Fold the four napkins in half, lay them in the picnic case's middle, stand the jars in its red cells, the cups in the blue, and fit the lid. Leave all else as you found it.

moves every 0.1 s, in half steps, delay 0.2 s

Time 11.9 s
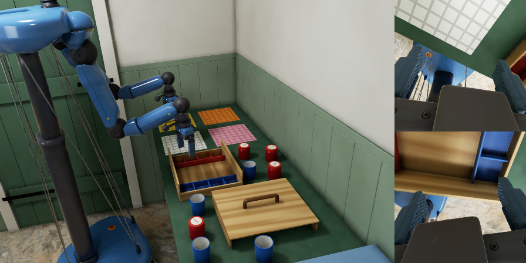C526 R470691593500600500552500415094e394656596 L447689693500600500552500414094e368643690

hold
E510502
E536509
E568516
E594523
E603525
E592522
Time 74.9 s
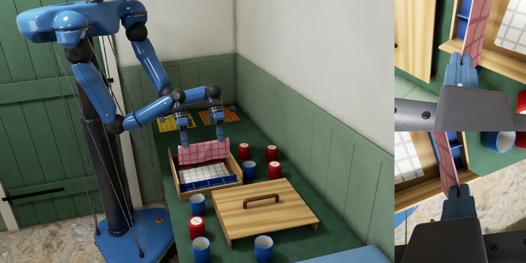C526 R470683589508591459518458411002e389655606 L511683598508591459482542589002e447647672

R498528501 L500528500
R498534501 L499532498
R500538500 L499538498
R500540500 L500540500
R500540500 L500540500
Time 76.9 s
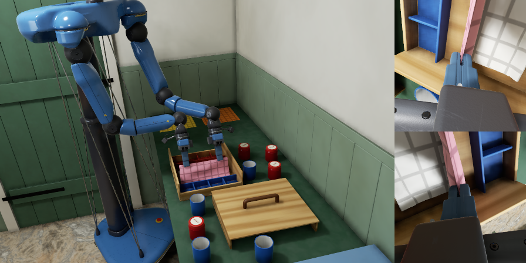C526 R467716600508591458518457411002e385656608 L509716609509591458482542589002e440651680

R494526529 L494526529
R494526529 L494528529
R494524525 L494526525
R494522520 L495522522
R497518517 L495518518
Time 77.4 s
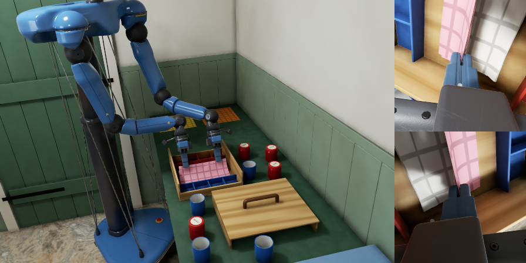C526 R466724610508591458518457411002e386656611 L507724618509591458482542589002e437654685

R498514514 L496514515
R499510512 L498510510
R497508508 L499508507
hold
hold
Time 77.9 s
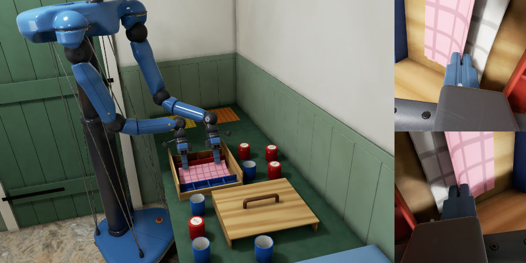C526 R465728614508591458518458411002e387656612 L507728622509591459482542589002e436654687

R500500500
hold
R501498502500500500540 L500498500500500500540
R500498504500498500540 L500498504500500500540
R501496506502498499540 L500496509501500502540
R500494509500500500540 L500494509501500502540
R498492510500500500540 L499492507500500500540
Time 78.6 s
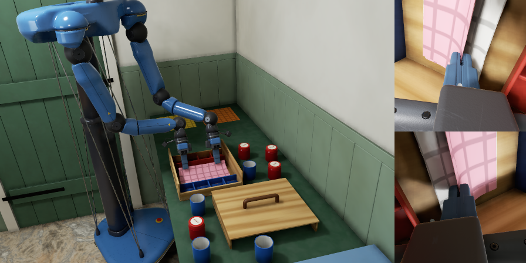C526 R465728614508591459519458411002e387656612 L507728623509591459482542589012e435654687

R497492508500500500538 L497492508500500500527
R497492508 L498492510
R499488507 L497488508
R499484507 L496484506
R498480505 L500480504
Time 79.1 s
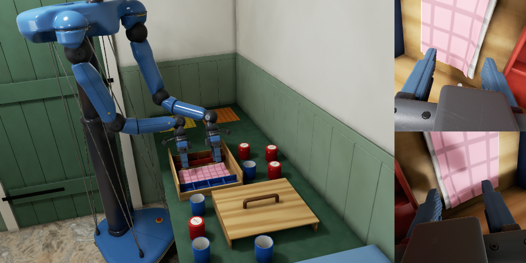C526 R465726617508591459518458411060e387656612 L506726625508591459482542589060e434655688

R498474505 L500474504
R500464504 L499464503
R499452503503500501503 L498454505503500501503
R500436500507498501500 L499436507507498501500
R503426496512494503506 L500424509512494503506
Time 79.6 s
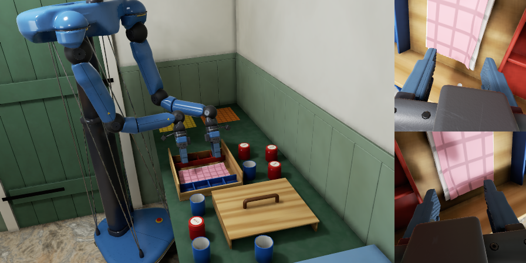C526 R464718618509591459519458411060e385656612 L506718626508591459482542589060e432656690

R505436497518486505500 L501434515518486505500
R506454499522480505500 L499454521523480507507
R507474505521476508500 L495474527524476508500
R507488510520474508503 L492486535521476508508
R507492514517474507500 L488494544517474507500
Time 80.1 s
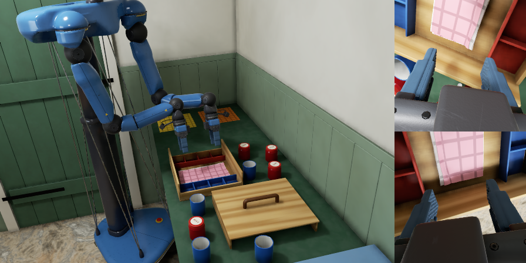C526 R465702618509596475531474409066e384656610 L506702631508596475469527591060e434655688

R506494517517472507500 L482496551517472507500
R505496520515470508500 L477496558516470510500
R502496523513470509500 L474496561513470509500
R503498525511472508500 L474498561511470508500
R503498525508474507500 L476498556510472506500
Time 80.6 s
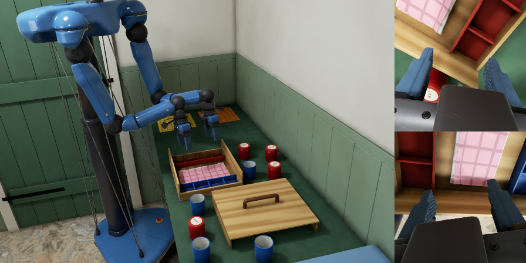C526 R467701623506600493556491418069e387656609 L501701644505600492444509583068e430656690

R500498522504476505500 L477500549507476505500
R501498520504480503500 L480500543504480505500
R502500517504484503500 L484500532504486503500
R500500513502488504500 L487500524502490504500
R499500507501494502500 L493498512501494502500
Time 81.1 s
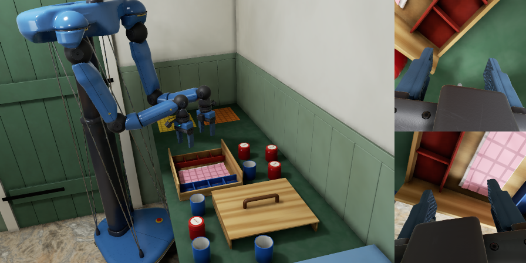C526 R468700629501600500573499432069e391655610 L495700658501600499426501568068e425657695

hold
hold
hold
L500500500 B500502505
B499504515
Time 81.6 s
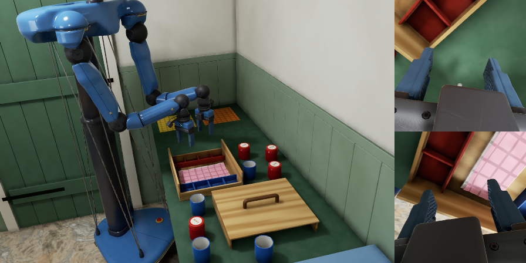C526 R468700630500600500576500435069e391655611 L494700660500600500424500565068e424658695

B498506526
B498509535
B498512544
B497514552
B496515560
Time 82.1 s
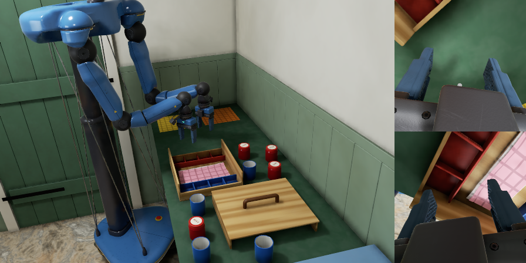C526 R471700644500600501583500444069e397655617 L494700677500600500418499557068e421658705

B495516566
B495518571
B495519575
B495520578
B495520579
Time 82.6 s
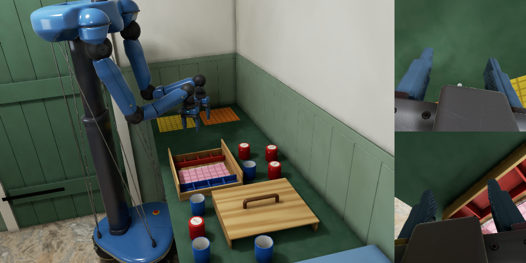C526 R474701676500600500593500464069e407655631 L488700714499600500407499536068e412658721

B495520578
B495519576
B495518573
B495517569
B495516564
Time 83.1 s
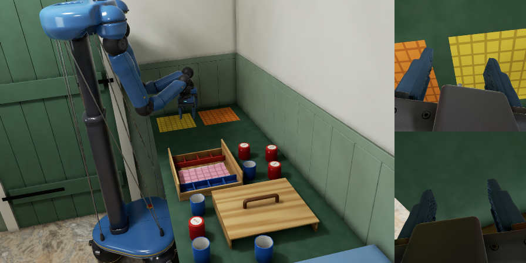C526 R465701721500600500600500496069e417655658 L467700761500600500400500505068e390658745

B496514557
B497512549
B498510540
B499508531
B499506521
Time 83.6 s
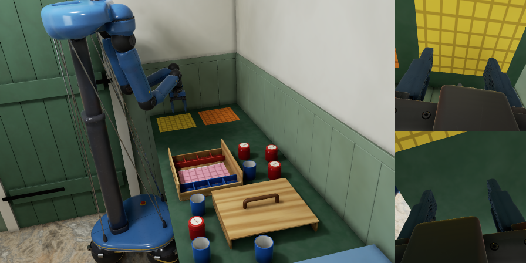C526 R451700747500600500599500516069e417655675 L445700786500600500401500484068e373658755

B499503510
hold
hold
hold
hold
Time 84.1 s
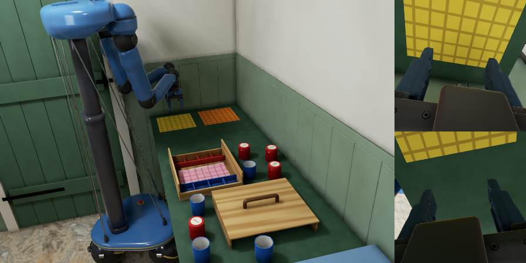C526 R448700751500600500598500520069e417655679 L440700790500600500402500480068e370658757

hold
hold
hold
hold
hold
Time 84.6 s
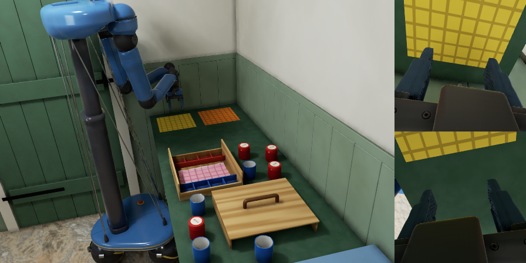C526 R448701751500600500598500520069e417655679 L440700790500600500402500480068e370658757

R499506502 L499506502
R498514508 L498514508
R497522514 L496522513
R496528516 L496528516
R496536518 L496538518
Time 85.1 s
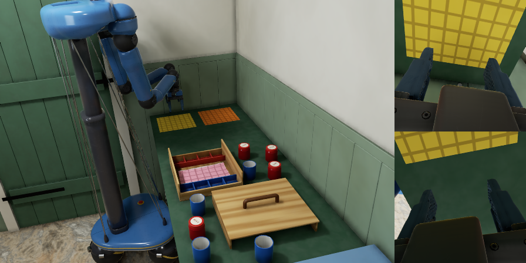C526 R448703752500600500598500520069e417654679 L440702791500600500402500480068e370658757

R496544521 L495546520
R496554522 L494554521
R495560520 L496560521
R496564516 L496564516
R498564513 L498564513
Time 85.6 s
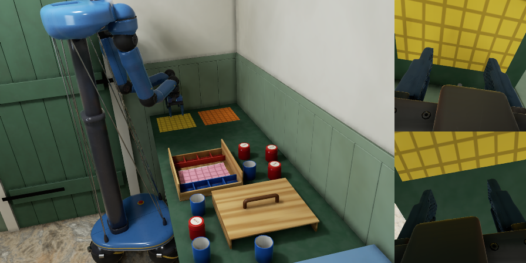C526 R447717758500600500598500520069e418653684 L439717797499600500402499480068e370657758

R498558508 L498558508
R498550504 L498550504
R499542502 L499542502
R501534503 L499536502
R499526502 L499526502
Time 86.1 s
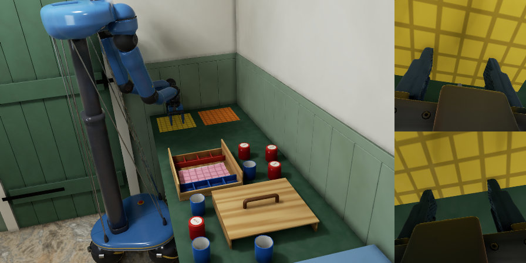C526 R446732760500600500598500520069e419651689 L439732799499600500402499480068e372657759

R500518500 L499518502
R500508500 L500508500
R500502500
hold
hold
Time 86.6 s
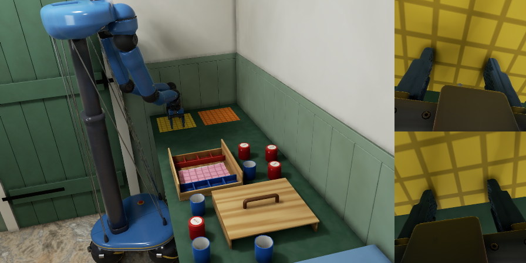C526 R447737760500600500598500520069e420650690 L438737800500600500402500480068e373657760

L500500500
R500502500 L500502500
R500504500 L500504500
R500504500 L500504500
R500504500 L500504500
L500504500501500498503
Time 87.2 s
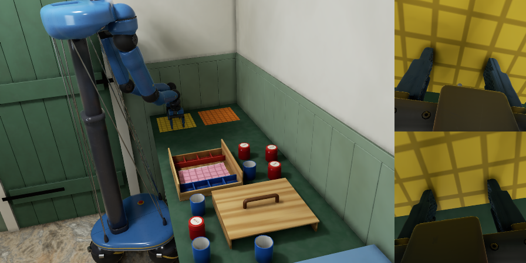C526 R447738760500600500598500520069e420650691 L438738800500600500402500480068e373657760

R498504499 L500504500500500500503
hold
R500506500500500500490 L500504500500500500490
hold
hold
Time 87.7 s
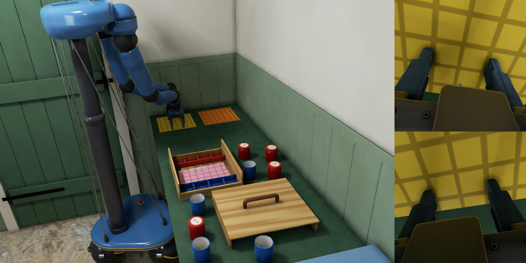C526 R447738760500600500598500520069e420650691 L438738800500600500402500480065e373657760

L500506500
R500504500
hold
R501506498500500500490 L500504500500500500490
hold
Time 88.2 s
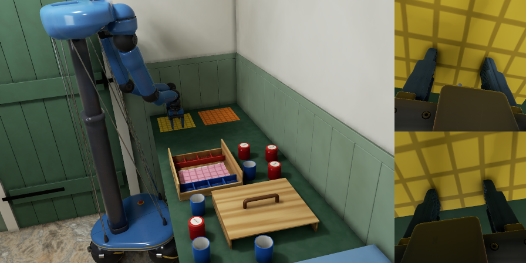C526 R446738761500600500598500520059e420650691 L438738799500600500402500480059e373657760

hold
hold
L500506500
hold
R501506498498500499490 L500504500500500500490
hold
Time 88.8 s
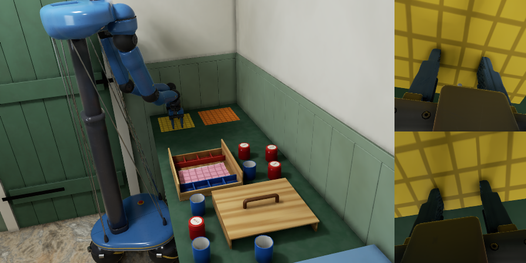C526 R446738761500600501598500520050e420650691 L438738799500600500402500480050e373657760

L502506501500500500497
hold
L500504500
R501508498
R501506498500500500490 L500504500500500500490
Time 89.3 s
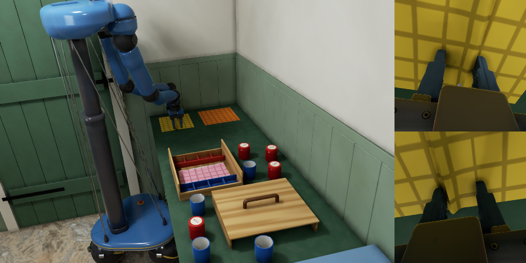C526 R446738761500600500598500520041e420650691 L438738799500600500402500480038e373657760

L500506500500500500490
R501506498500500500497
L502504501
R501506498500500500490 L502504501500500500490
R501506498500500500490
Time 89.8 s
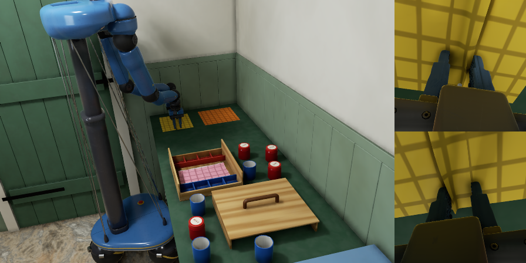C526 R446738761500600501598500520029e420650691 L438738799500600500402500480029e373657760

hold
hold
L500506500500500500497
hold
R501506498498500499493 L500504500500500500493
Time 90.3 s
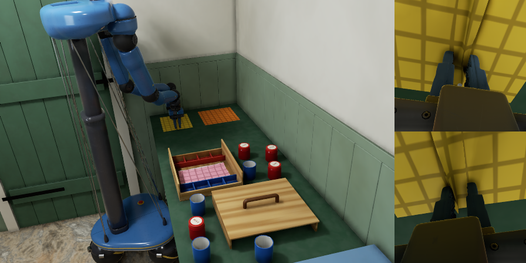C526 R446738761500600501598500520020e420650691 L438738799500600500402500480019e373657760

hold
L500506500500500500490
R501506498500500500504 L500506500500500500490
hold
hold
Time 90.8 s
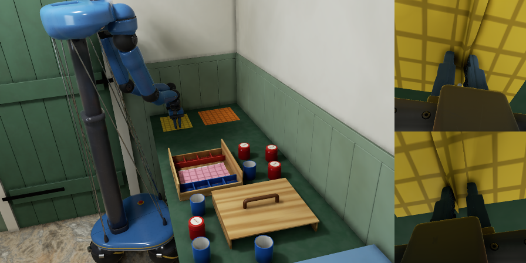C526 R446738761500600500598500520014e420650691 L438738799500600500402500480012e373657760

hold
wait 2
L500506500500500500503
hold
L497506501499500502497
hold
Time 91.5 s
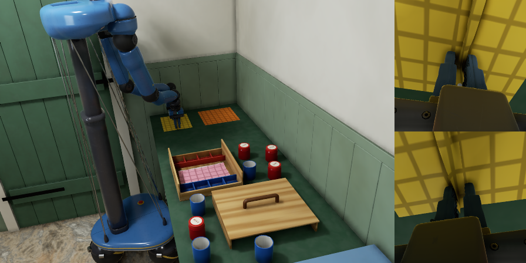C526 R446738761500600500598500520014e420650691 L439738799500600500402500480015e373657760

hold
R501506498500500500493 L500506500500500500494
R501506498500500500493 L500506500500500500494
R501504498500500500493 L498506499500500500495
hold
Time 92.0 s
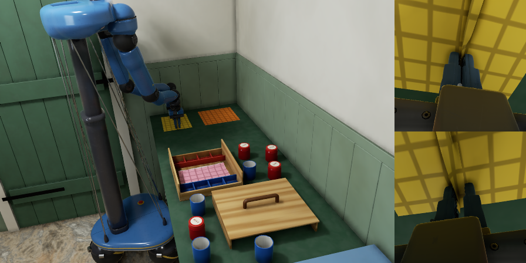C526 R446738761500600501598500520014e420650691 L439738800500600500402500480004e373657760

R501504498498500499494
hold
R501506498500500500495 L500504500
hold
hold
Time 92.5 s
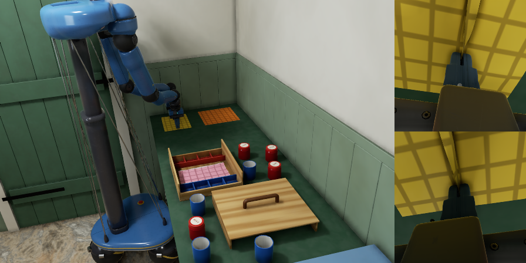C526 R446738761500600500598500520002e420650691 L438738800500600500402500480002e373657760

R501504498
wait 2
R501498498 L500500500
R501492498 L500494500
R501484498 L500486500500498500500
R499478497 L499478502
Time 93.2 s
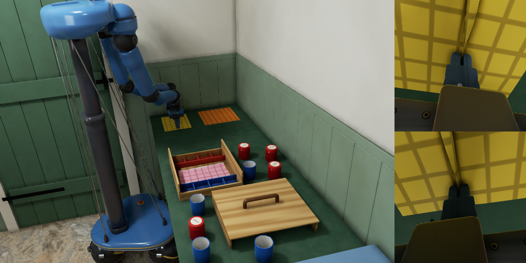C526 R447737760500600500598500520002e420650690 L438737800500600500402500480002e372657760

R498472499499500502500 L497470501
R498468499 L498466499
R500462500 L500462500
R501456498498500499500 L500456500
R503454499 L502454501
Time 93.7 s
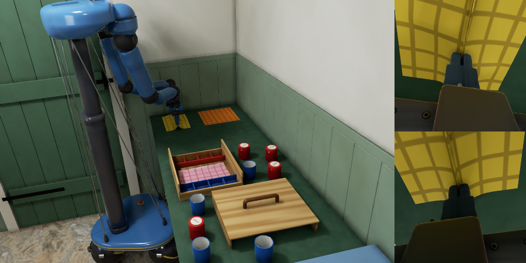C526 R446729760499600500598500520002e419651688 L438729800500600500402500480002e371657759

R501454498498502499500 L503454499
R502454496499504497500 L506452496501502498500
R504452496500504496500 L511452496500506496500
R506454492501506494500 L516454495500506496500
R509456491501506494500 L519456494501506494500
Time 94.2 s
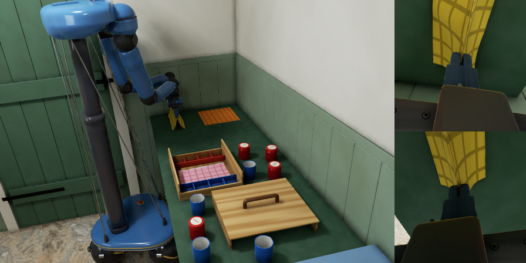C526 R447716760502600500598498518002e418652685 L440716799502600500402502482002e370657758

R509462491501506494500 L520462492501508494500
R509468491501508494500 L520468492501508494500
R512472490501508494500 L520472492501506494500
R512472490501508494500 L521474490501506494500
R513474488499508493500 L521474488501508494500
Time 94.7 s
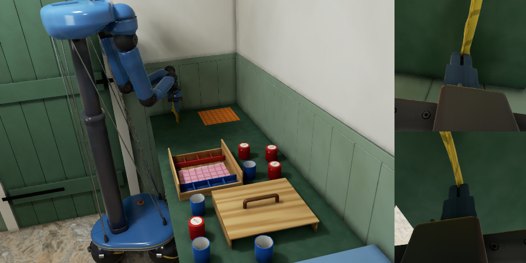C526 R450705757508600501599492511002e417654682 L445706797508600501401508488002e371657758

R513476487499508493500 L524474487499508493500
R513476487501508494500 L527476487499508493500
R514476485499508493500 L527476487501510494500
R516476486499510493500 L528476485501510494500
R517476484499510493500 L530476484499510493500
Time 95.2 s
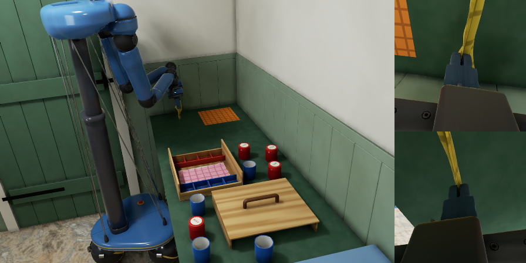C526 R453699754514599500599486504002e416654680 L452699794514599500401514496002e374657759

R518478482499510493500 L532478480497510492500
R518480482499510493500 L533478479499510493500
R521480481499512493500 L535480479499510493500
R521480479499512493500 L536480478499512493500
R521480479497512492500 L538480477500512491500
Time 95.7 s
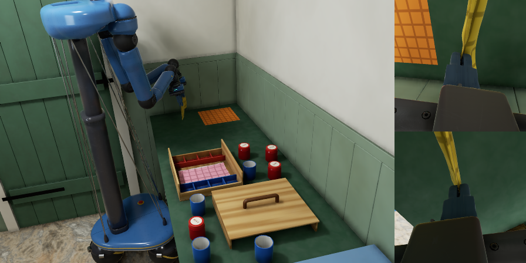C526 R459693749520598498598479494002e417655679 L461693789520598498402520505002e378656759

R522482478497512492500 L538482477498512490500
R524484479499512493500 L539484475497512492500
R525484477499512493500 L542484474497512492500
R526484475497512492500 L545484473499514493500
R526486475497514492500 L544486470499514493500
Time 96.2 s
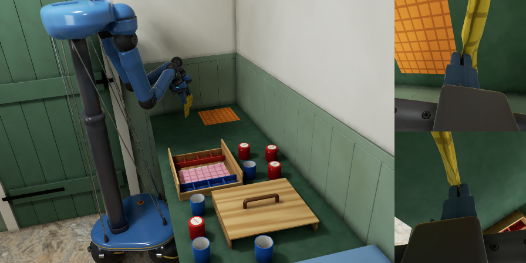C526 R464688744526596494595473484002e417655678 L471688783527596494405527515002e382655760

R527488473498514490500 L547486470498514490500
R530490472498514490500 L547490468498514490500
R530490472497514492500 L549490469498514490500
R530492472497516492500 L548492466497516492500
R527494473497514492500 L547492470497514492500
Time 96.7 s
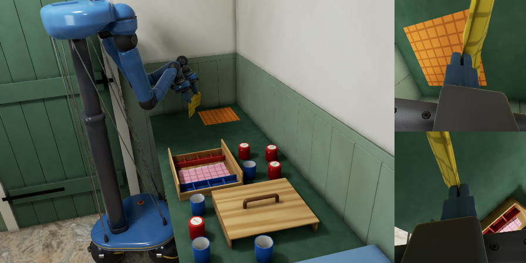C526 R473684736533594488589465472002e418655676 L485685773533594489411535528002e391652760

R523496476497512492500 L541494471497512492500
R519496480499510493500 L534496477498510495500
R517498484498508495500 L529498483498508495500
R513498487499508497500 L521498486500506496500
R509498491499506497500 L514498489500506496500
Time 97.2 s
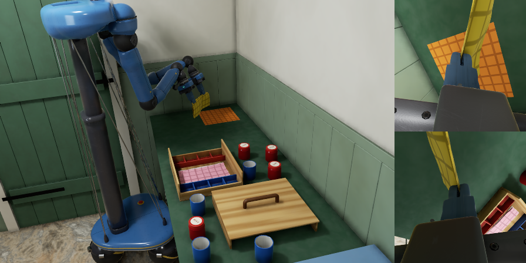C526 R479683730537591483583459463002e418655675 L496684766537591483416541537002e398649760

L507498495
R501500498 L503500499
hold
hold
hold
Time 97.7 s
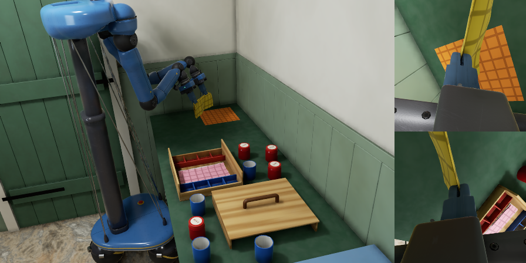C526 R481683728538591481582458461002e419655675 L498684765538590482418543539002e399648760

hold
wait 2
B500499495
B500496486
B501493475
B501491465
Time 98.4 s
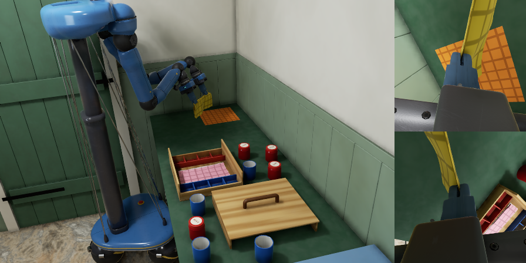C526 R481683726538591480581458460002e419655673 L499684762538590481419543540002e401648758

L502500495502500501500 B501489456
B501486448
B501484441
B501483434
B501482429
